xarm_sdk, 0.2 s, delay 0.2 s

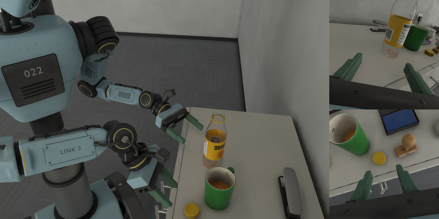R 497 171 88, 44 37 -82, 64 -77 0, 50. L 315 395 44, 97 17 -19, 17 -99 1, 88. Camera 842 -79 674, -66 46 -60, 58 82 -1
right.set_servo_cartesian([497.4, 171.3, 87.7, -179.7, -35.1, 39.3])
right.set_gripper_position(387)
left.set_servo_cartesian([315.2, 394.9, 43.5, 177.5, -79.0, 12.4])
left.set_gripper_position(678)

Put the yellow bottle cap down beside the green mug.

right.set_servo_cartesian([477.7, 126.9, 123.3, -179.4, -34.8, 39.3])
left.set_servo_cartesian([315.2, 394.9, 43.3, 177.5, -79.0, 12.3])
